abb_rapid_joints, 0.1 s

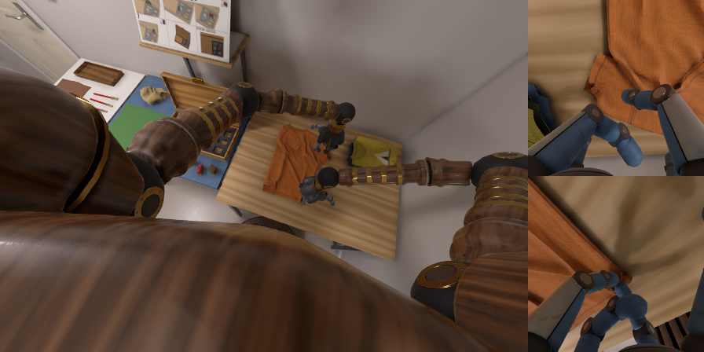R joints 40 73 -139 121 44 -58 -78, 386 -120 30, 0 8 -100, -100 2 0, 1, tips 0 -8 178, 140 0 161, -2 12 179, 26 0 113. L joints 3 63 -96 68 66 -74 19, 661 -144 80, 1 -1 -100, -63 78 -2, 70, tips 0 25 179, -26 0 114, 0 -64 185, -141 0 161. Torso joints 494. Base. Head 18 69. Camera 91 15 933, 34 11 -93, 31 -95 0
T_ROB_R: MoveAbsJ [40.4,73.2,-139.2,121.4,43.9,-57.7,-78.0], vmax, fine, tool0;
T_ROB_R: g_MoveTo 0.5;
T_ROB_R: Set_thumb [0.0,-8.4,178.0];
T_ROB_R: Set_index [140.2,0.0,160.8];
T_ROB_R: Set_middle [-1.6,11.7,179.0];
T_ROB_R: Set_ring [25.8,0.0,113.3];
T_ROB_L: MoveAbsJ [2.8,63.1,-95.9,67.9,65.8,-74.1,19.0], vmax, fine, tool0;
T_ROB_L: g_MoveTo 69.7;
T_ROB_L: Set_thumb [0.0,24.9,179.1];
T_ROB_L: Set_index [-26.2,0.0,113.9];
T_ROB_L: Set_middle [0.2,-64.4,185.5];
T_ROB_L: Set_ring [-140.6,0.0,160.6];
Set_torso [494.4];
Set_base [0.0,0.0,0.0];
Set_head [18.0,68.7];

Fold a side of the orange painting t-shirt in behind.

T_ROB_R: g_MoveTo 0.0;
T_ROB_R: Set_thumb [0.0,-3.0,174.7];
T_ROB_R: Set_index [139.9,0.0,160.9];
T_ROB_R: Set_middle [-0.5,4.8,175.4];
T_ROB_R: Set_ring [25.8,0.0,114.1];
T_ROB_L: MoveAbsJ [2.5,63.2,-95.9,67.7,66.0,-74.0,17.5], vmax, fine, tool0;
T_ROB_L: g_MoveTo 58.1;
T_ROB_L: Set_thumb [0.0,25.2,179.3];
T_ROB_L: Set_index [-26.2,0.0,113.6];
T_ROB_L: Set_middle [0.2,-51.4,184.5];
T_ROB_L: Set_ring [-140.5,0.0,160.7];
Set_base [-0.1,0.1,0.0];
Set_head [18.0,68.6];
